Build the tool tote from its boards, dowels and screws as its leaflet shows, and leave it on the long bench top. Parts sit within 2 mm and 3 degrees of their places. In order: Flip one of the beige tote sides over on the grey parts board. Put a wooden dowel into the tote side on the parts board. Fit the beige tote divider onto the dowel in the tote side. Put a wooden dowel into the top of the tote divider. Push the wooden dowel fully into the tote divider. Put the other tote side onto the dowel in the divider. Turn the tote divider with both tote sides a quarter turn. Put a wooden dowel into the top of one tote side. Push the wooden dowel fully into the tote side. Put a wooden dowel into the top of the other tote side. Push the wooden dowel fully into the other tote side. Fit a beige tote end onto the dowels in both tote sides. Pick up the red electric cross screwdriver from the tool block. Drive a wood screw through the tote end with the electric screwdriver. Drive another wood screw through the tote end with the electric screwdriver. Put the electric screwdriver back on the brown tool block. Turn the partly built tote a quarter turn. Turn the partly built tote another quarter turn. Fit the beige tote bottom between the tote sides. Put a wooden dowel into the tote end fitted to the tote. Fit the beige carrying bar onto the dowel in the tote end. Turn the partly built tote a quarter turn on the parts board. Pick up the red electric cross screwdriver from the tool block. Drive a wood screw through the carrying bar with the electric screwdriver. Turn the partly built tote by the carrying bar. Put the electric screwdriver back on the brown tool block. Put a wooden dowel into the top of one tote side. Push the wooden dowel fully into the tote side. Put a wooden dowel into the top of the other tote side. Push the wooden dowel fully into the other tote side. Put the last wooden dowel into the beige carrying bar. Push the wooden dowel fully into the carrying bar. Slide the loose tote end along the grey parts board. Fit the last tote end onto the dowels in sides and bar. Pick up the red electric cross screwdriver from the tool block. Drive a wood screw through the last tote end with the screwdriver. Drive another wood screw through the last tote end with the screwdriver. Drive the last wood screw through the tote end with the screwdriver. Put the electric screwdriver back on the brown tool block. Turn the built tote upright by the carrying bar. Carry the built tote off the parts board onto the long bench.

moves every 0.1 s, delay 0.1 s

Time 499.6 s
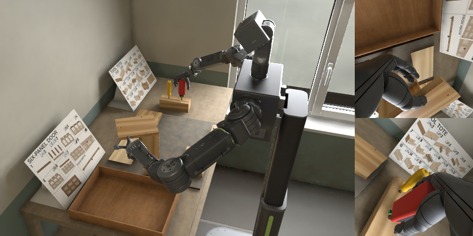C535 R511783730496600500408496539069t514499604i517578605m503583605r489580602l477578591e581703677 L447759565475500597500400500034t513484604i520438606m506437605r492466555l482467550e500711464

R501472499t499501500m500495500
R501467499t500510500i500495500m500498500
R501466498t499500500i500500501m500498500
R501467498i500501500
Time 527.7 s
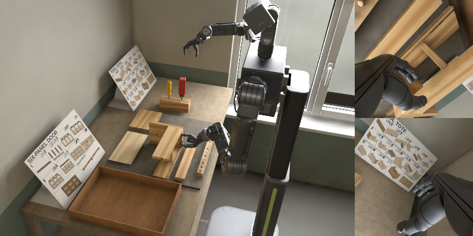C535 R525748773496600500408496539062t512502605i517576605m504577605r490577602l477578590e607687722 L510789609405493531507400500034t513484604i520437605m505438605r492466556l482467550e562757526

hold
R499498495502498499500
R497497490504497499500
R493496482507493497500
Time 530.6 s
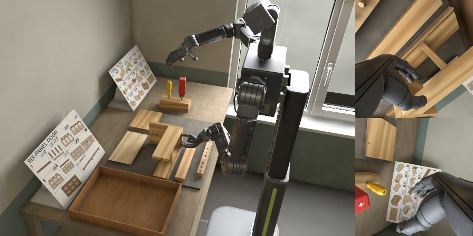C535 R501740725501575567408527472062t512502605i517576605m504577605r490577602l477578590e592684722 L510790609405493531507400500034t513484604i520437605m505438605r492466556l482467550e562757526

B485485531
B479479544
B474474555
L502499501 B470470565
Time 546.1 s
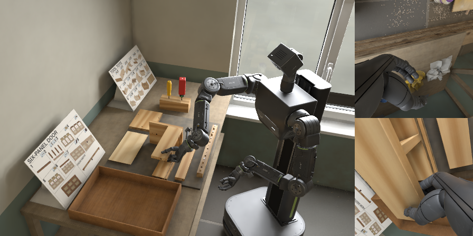C535 R486788577401500486500600500009t513526604i521548606m505548605r492533549l482533544e544736647 L563852589406493465506400504034t513484604i520437605m505438605r492466556l482467550e655819557

hold
hold
hold
hold
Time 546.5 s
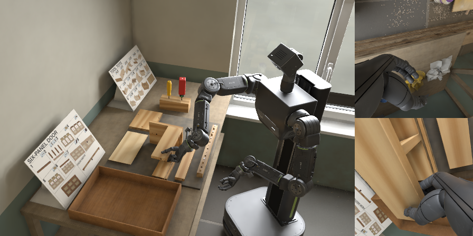C535 R486788577401500486500600500009t513526604i521548606m505548605r492534548l482534543e544736647 L563852589406493465506400504034t513484604i520437605m505438605r492466556l482467550e655819557

Rm498476484r499501499l500501499
hold
hold
hold
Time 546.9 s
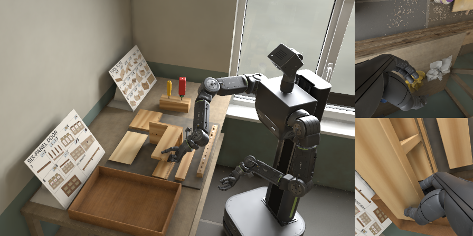C535 R486788577401500486500600500009t513526604i521548606m505548605r491535547l482535543e544736647 L563852589406493465505400504034t513484604i520437605m505438605r492466556l482467550e655819557

R502495504498500501500
R503490507495500502500
R505481514491500503500
R506474520487500504500
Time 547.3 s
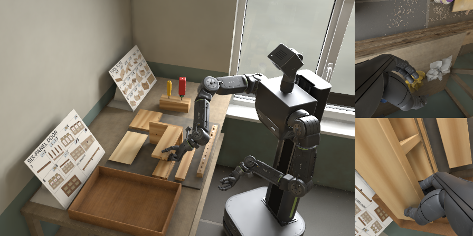C535 R486787578401499486499600497009t513526604i521548606m505548605r491535547l482535543e543735648 L563852589406493465506400504034t513484604i520437605m505438605r492466556l482467550e655819557

R508468527483500505500
R510466531481500506500
R511467534480500507500
R512468536480500507500e497487548
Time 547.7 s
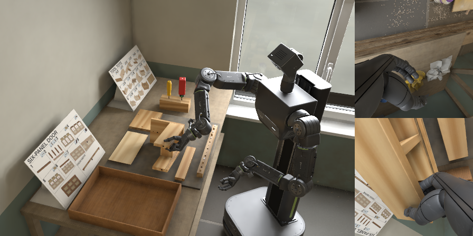C535 R489778585401492487494598480009t512526604i521548606m505548605r491535547l482535543e540730661 L563852589406493465506400504034t513484604i520437605m505438605r492466556l482467550e655819557

R512471538480500507500
R513473540480500507500
R513476541480500507500
R514479542480500506500
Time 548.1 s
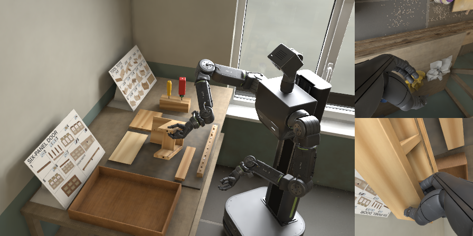C535 R493766600403480491486588455009t512526604i521548606m505548605r491535547l482535543e540726679 L563852589406493465506400504034t513484604i520437605m505438605r492466556l482467550e655820557

R514482543480501506500
R514485544480501507500
R515488545480501507500
R515491545480500507500
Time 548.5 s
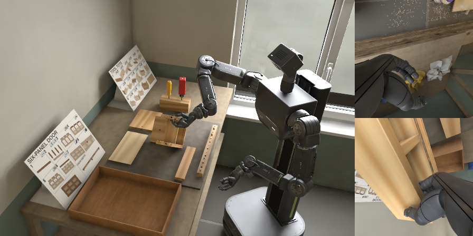C535 R497760612404472496481576437009t512526604i521548606m505548604r491535547l482535543e542729697 L563852589406493466506400504034t513484604i520437605m505438605r492466556l482467550e655820557

R515494546480500507500
R515496545481500507500e521520547
R514496541483501506500
R512494534486501505500t509547465r500501500
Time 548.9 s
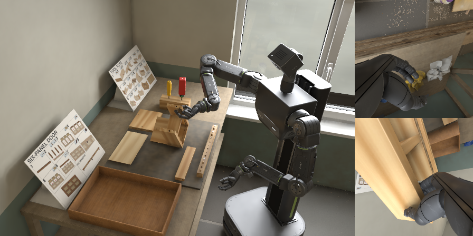C535 R503757628407464503476557421009t512526604i521547606m505548604r491535547l482535543e548736714 L563852589406493466505400505034t513484604i520437605m505438605r492466556l482467550e655820557

R508488523490501504500
R505482514494500503500
R504477506497500502500
R502476502
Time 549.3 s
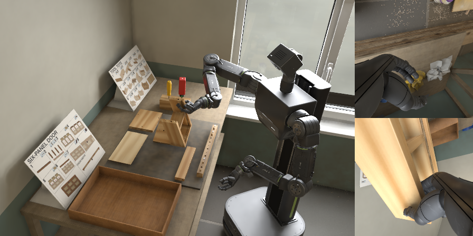C535 R506753638408461509473544414009t513526604i521548606m505548605r491536547l482535543e554740724 L563852589406493465505400505034t513484604i520437605m505438605r492466556l482467550e655820557

R501479500
R501485499
R501491499
hold
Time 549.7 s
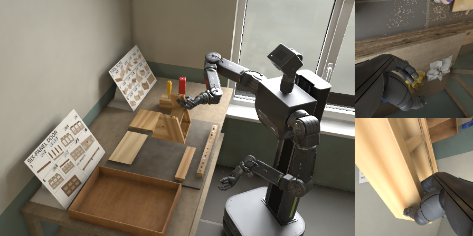C535 R506747639408461510473543414009t513527604i521548606m505548605r491536547l482535543e556738726 L563852589406493465505400505034t513484604i520437605m505438605r492466556l482467550e655820557

hold
hold
hold
hold
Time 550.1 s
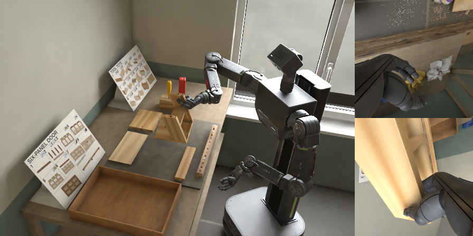C535 R506747639409461510473543414009t513527604i521548606m505548605r491536547l482535543e556737726 L563852589406493465505400505034t513484604i520437605m505438605r492466556l482467550e655820557

R502498499
R503498498
hold
hold
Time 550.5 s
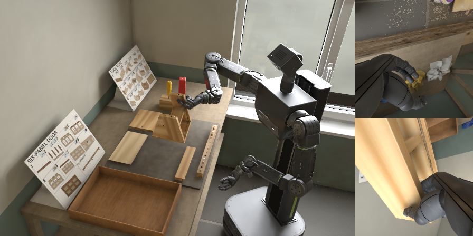C535 R506747638409461510473543414009t513527604i521548606m505548605r491536547l482535543e556737725 L563852589406493465505400505034t513484604i520437605m505438605r492466556l482467550e655820557

hold
Rt508546466i492469481
hold
hold
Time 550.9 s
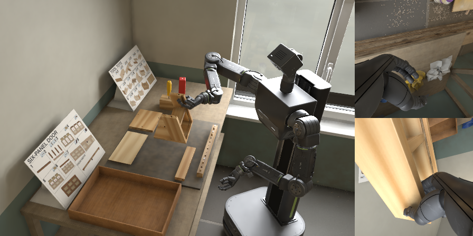C535 R506747638409461510473543414009t513527604i521548606m505548605r491536547l482535543e555737725 L563852589406493465505400505034t513484604i520437605m505438605r492466556l482467550e655820557

hold
hold
hold
hold
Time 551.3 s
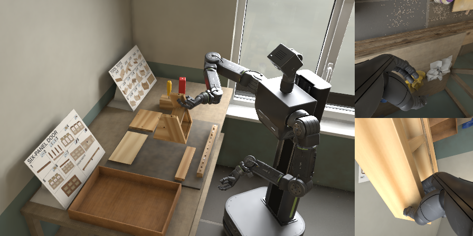C535 R506747638409461510473543414009t514527604i521548606m505548605r491536547l482535543e555737725 L563852589406493465505400505034t513484604i520437605m505438605r492466556l482467550e655820557

hold
hold
hold
hold
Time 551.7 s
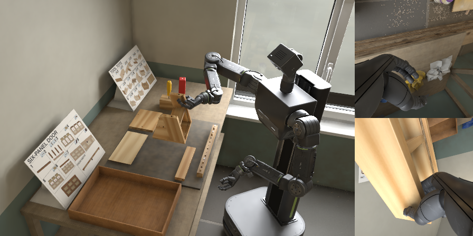C535 R506747638409461510473543414009t514527604i521548606m505548605r491536547l482535543e555737725 L563852589406493465505400505034t513484604i520437605m505438605r492466556l482467550e655820557

hold
hold
hold
hold
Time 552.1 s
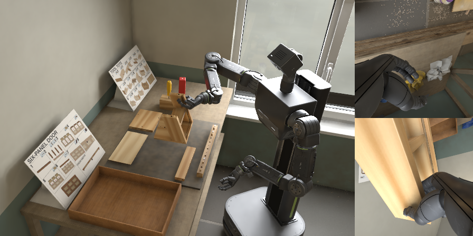C535 R506747638409461510473543414009t514527604i521548606m505548605r491536547l482535543e555737725 L563852589406493465505400505034t513484604i520437605m505438605r492466556l482467550e655820557

hold
hold
hold
hold
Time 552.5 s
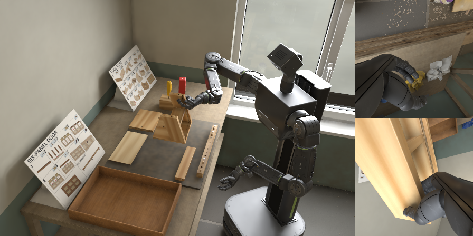C535 R506747638409461510473543414009t514527604i521548606m505548605r491536547l482535543e555737725 L563852589406493465505400505034t513484604i520437605m505438605r492466556l482467550e655820557

hold
hold
hold
Rt506546466
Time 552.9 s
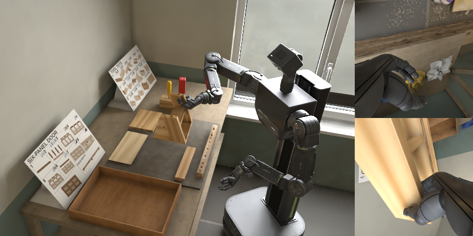C535 R506747638409461510473543414009t514527604i521548606m505548605r491536547l482535543e555737725 L563852589406493465505400505034t513484604i520437605m505438605r492466556l482467550e655820557

hold
hold
hold
hold
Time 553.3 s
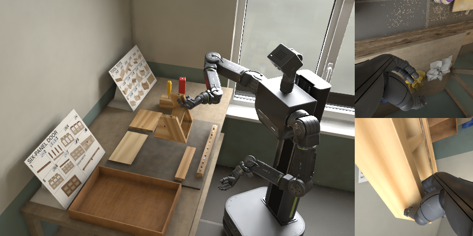C535 R506747638409461510473543414009t512527604i520548606m505548605r491536547l482535543e555737725 L563852589406493465505400505034t513484604i520437605m505438605r492466556l482467550e655820557

hold
hold
hold
hold
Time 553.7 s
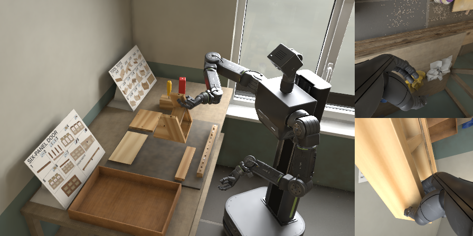C535 R506747638409461510473543414009t512527604i520548606m505548605r491536547l482535543e555737725 L563852589406493465505400505034t513484604i520437605m505438605r492466556l482467550e655820557

hold
hold
hold
hold
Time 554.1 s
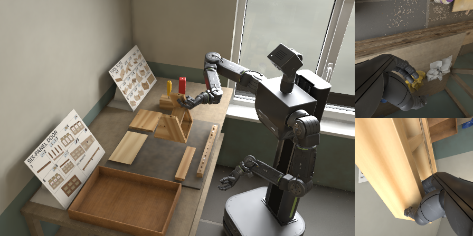C535 R506747638409461510473543414009t512527604i520548606m505548605r491536547l482535543e555737725 L563852589406493465505400505034t513484604i520437605m505438605r492466556l482467550e655820557

hold
hold
R501498499501498501500
R501498498501495502500
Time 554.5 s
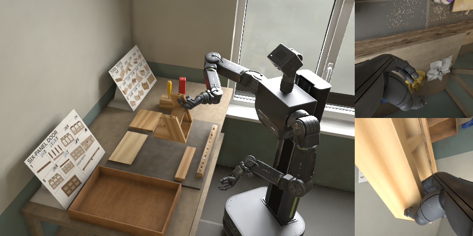C535 R506747638409461509473543414009t512527604i520548606m505548605r491536547l482535543e555737725 L563852589406493465505400505034t513484604i520437605m505438605r492466556l482467550e655820557

R500498496501491503500
R499497495501486503500
R498497493501483503500
R498497493501480504500e516505518
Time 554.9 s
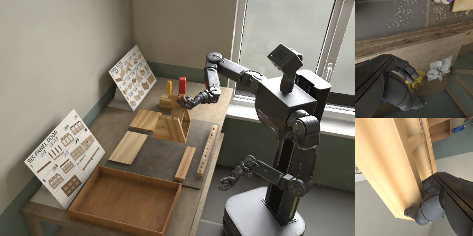C535 R505747637409458499482543412009t512527604i520548606m505548605r491536547l482535543e558739728 L563852589406493465505400505034t513484604i520437605m505438605r492466556l482467550e655820557

R499497492501479504500e514505514
R498497492501478504500e513505513
R498498491501478502500
R498498491500478502500
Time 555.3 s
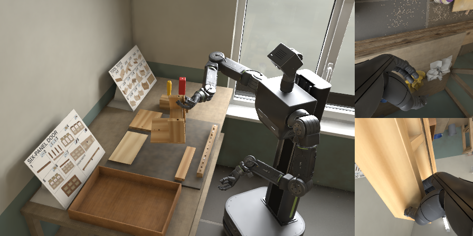C535 R505746633414455476502543410009t512527604i520548606m505548605r491536547l482535543e563740733 L563852589406493466505400505034t513484604i520437605m505438605r492466556l482467550e655819557

R498498491500478501500
R498497491500478501500
R498498492501481501500e499515500 Le500500499
R496499495501485500500
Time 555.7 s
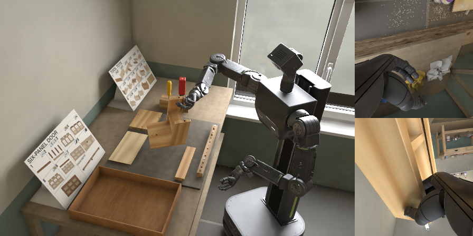C535 R504746629424454455525543413009t512527604i520548606m505548605r491536547l482535543e565744735 L563852589406493465505400505034t513484604i520437605m505438605r492466556l482467550e655820557

R496499495501487501500
R497499493500485500500
R498498491501482501500
R499498489501479500500e486483486
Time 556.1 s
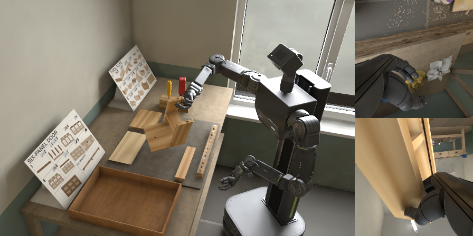C535 R502746628431454445537543418009t512527604i520548606m505549605r491536547l482535543e563745734 L563852589406493465505400505034t513484604i520437605m505438605r492466556l482467550e655820557

R498499489501478500500e484486483
R498499490501478500500t509546467i492469480m498475483e481488478
R497499490501478501500e481488477
R497498491501480501500e481488475
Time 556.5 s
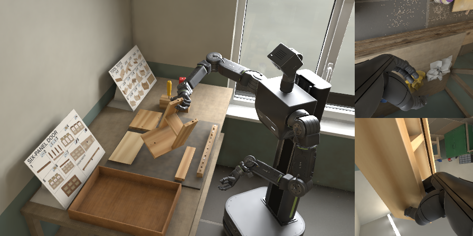C535 R501746624449455427559544432009t512527604i521548606m505549605r491536547l482535543e558740729 L563852589406493465505400505034t513484604i520437605m505438605r492466556l482467550e655820557

R497498491500481501500e481491474
R498498492500485500500e485494478
R499497494500489500500
hold
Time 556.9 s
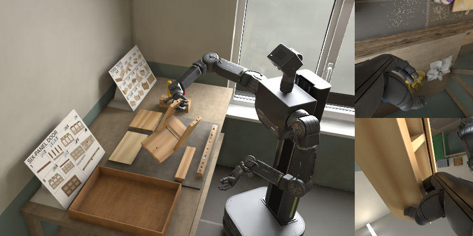C535 R500747621466456417572544447009t513526604i521548606m505548605r491536547l482535543e552736721 L563852589406493465505400505034t513484604i520437605m505438605r492466556l482467550e655820557

R502497498
R502497499499499501500
hold
R502498499
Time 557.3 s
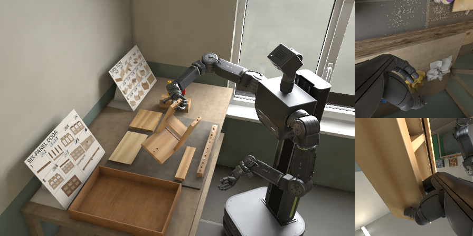C535 R500746620469455416574544449009t513526604i521548606m505548605r491536547l482535543e551736719 L563852589406493465505400505034t513484604i520437605m505438605r492466556l482467550e655820557

hold
hold
hold
hold
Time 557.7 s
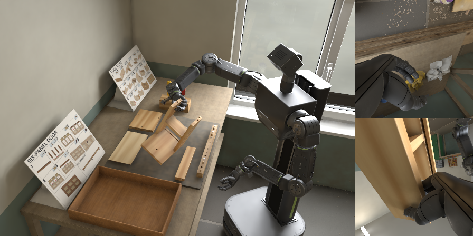C535 R500747620469455416574544449009t513526604i521548606m505548605r491536547l482535543e551736718 L563852589406493465505400505034t513484604i520437605m505438605r492466556l482467550e655820557

hold
hold
hold
hold
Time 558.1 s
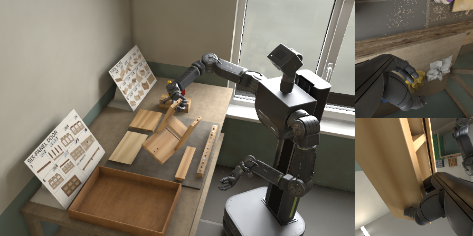C535 R500747620469455416574544449009t513526604i521548606m505548605r491536547l482535543e551736718 L563852589406493465505400505034t513484604i520437605m505438605r492466556l482467550e655820557

hold
hold
hold
R501500499
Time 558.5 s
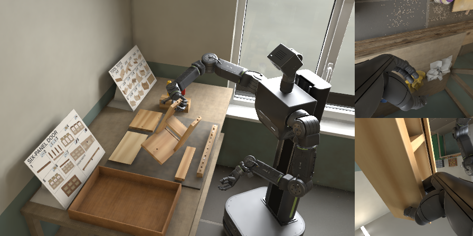C535 R500746620469455416574544449009t513526604i521548606m505548605r491536547l482535543e551736718 L563852589406493465505400505034t513484604i520437605m505438605r492466556l482467550e655820557

R501503499499500501500
R501509499498500501500
R501513499497499502500
R501518499497499502500
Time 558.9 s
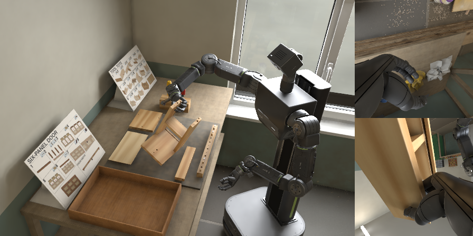C535 R500749620470454416574544449009t513526604i521548606m505548605r491536547l482535543e550737718 L563852589406493465505400505034t513484604i520437605m505438605r492466556l482467550e655820557

R499518500497499501500
R494518504495499498500
R487515509494499495500
R479513515492499491500
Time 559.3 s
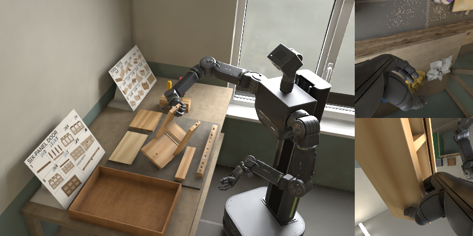C535 R499756621471451418575541448009t513526604i521548606m505548605r491536547l482535543e549741716 L563852589406493465505400505034t513484604i520437605m505438605r492466556l482467550e655820557

R473511519490500488500
R471510520489500487500
R473511520490500487500
R477511517491500488500
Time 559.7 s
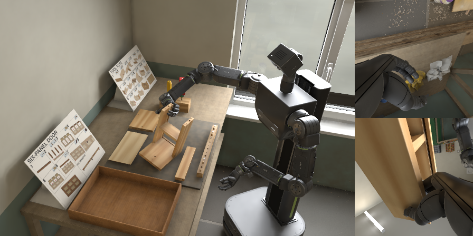C535 R489759628464446424580525445009t513526604i521548606m505548605r491536547l482535543e546747712 L563852589406493465505400505034t513484604i520437605m505438605r492466556l482467550e655820557

R481510514493500490500e497524488
R485509510494500491500e501532492
R487508508495500493500e504538493
R489507507495500494500e505540492
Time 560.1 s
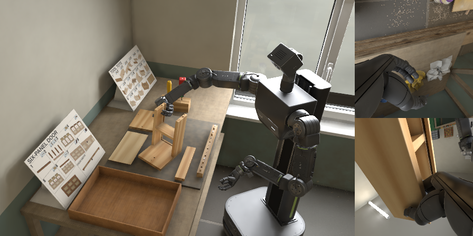C535 R482763633458445428582510444009t512526604i521547606m505548605r491536547l482535543e545754708 L563852589406493466505400505034t513484604i520437605m505438605r492466556l482467550e655820557

R490507507496501495500e507539492
R492506506497501495500e506532492
R495504505e505521494
R499502502498501498500
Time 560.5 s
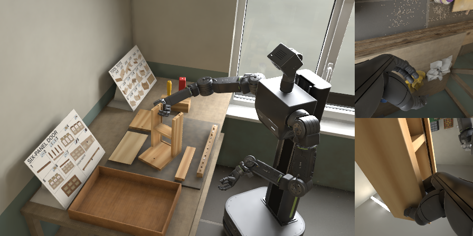C535 R478765635455444430583503444009t512526604i521547606m505548605r491536547l482535543e546767705 L563852589406493465505400505034t513484604i520437605m505438605r492466556l482467550e655820557

R501500500
hold
hold
R502498499
hold
